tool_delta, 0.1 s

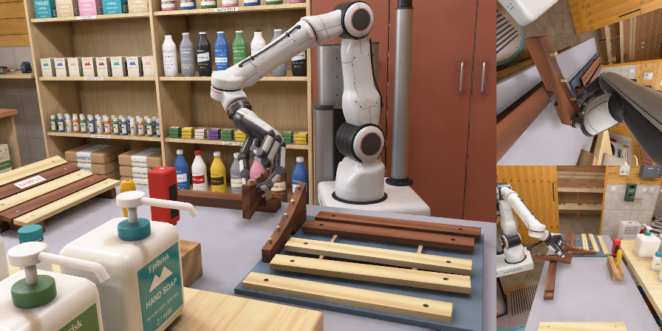R 1 393 1260, -26 79 -55, 95 11 -29, 14, tips 22 47 176, 34 83 178, 8 82 178, -15 61 79, -31 60 72. Base. Camera 483, -1 26 96, 100 4 0

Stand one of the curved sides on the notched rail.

R505500507501500500487t503528490i497487496m500487494r500501500l501500500 B500500500
